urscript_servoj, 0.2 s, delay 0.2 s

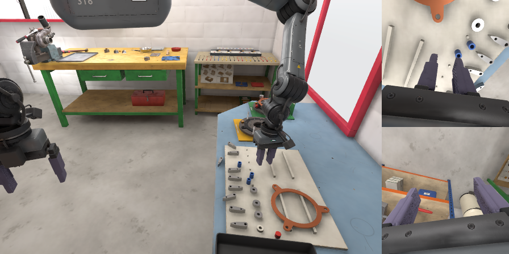R joints 65 56 -95 126 -76 -26 157, 307 -243 259, 0 0 -100, 0 100 0, 94. L joints 29 73 -82 100 -40 -22 -84, 262 433 102, 0 0 -100, -15 -99 0, 28. Torso joints 618. Base. Camera 753 -5 613, -82 25 -52, 30 95 -1
servoj([1.1275, 0.9787, -1.6544, 2.1916, -1.3344, -0.4613, 2.7395]) # right
rq_move(0) # right
servoj([0.5099, 1.2736, -1.4364, 1.7413, -0.6972, -0.3914, -1.4643]) # left
rq_move(178) # left
set_torso([0.618])
set_base([0.000, 0.000, 0.0000])

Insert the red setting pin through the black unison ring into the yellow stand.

servoj([1.1295, 0.9796, -1.6530, 2.1937, -1.3364, -0.4584, 2.7410]) # right
servoj([0.7228, 1.0053, -1.4177, 1.4944, -0.9317, -0.3692, -1.5295]) # left
set_torso([0.617])
